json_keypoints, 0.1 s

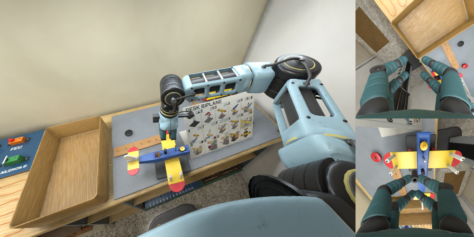R 399 -80 265, 4 14 -99, -99 15 -2, 7, tips 19 -12 130, 19 12 131, -19 7 130, -19 -4 130. L 358 356 416, 0 0 -100, 80 -60 0, 26, tips 19 21 131, 19 -21 131, -19 -21 131, -19 21 131. Base. Head -21 50. Camera 125 -26 701, 59 -23 -77, -35 -94 0
{"right": {"points": [394.1, -96.5, 383.8, 412.2, -82.2, 265.2, 385.1, -78.0, 264.7], "thumb": [18.6, -11.6, 130.4], "index": [18.6, 12.1, 130.9], "middle": [-18.6, 6.7, 130.3], "ring": [-18.6, -4.2, 130.4]}, "left": {"points": [358.2, 356.3, 535.9, 376.4, 342.2, 415.9, 339.5, 370.1, 416.0], "thumb": [18.6, 21.0, 130.6], "index": [18.6, -21.5, 131.0], "middle": [-18.6, -20.7, 131.0], "ring": [-18.6, 20.5, 130.7]}, "base": [0.0, 0.0, 0.000], "head": [-0.361, 0.880]}

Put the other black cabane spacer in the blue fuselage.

{"right": {"points": [366.7, -107.5, 366.4, 379.5, -91.9, 247.7, 359.7, -89.3, 247.6], "thumb": [18.6, -2.3, 126.5], "index": [18.6, -3.7, 123.9], "middle": [-18.6, -6.9, 123.7], "ring": [-18.6, 10.0, 122.9]}, "left": {"points": [358.5, 356.6, 535.8, 376.7, 342.5, 415.8, 339.7, 370.5, 415.8], "thumb": [18.6, 21.8, 130.6], "index": [18.6, -21.2, 130.9], "middle": [-18.6, -20.9, 131.0], "ring": [-18.6, 20.1, 130.5]}}
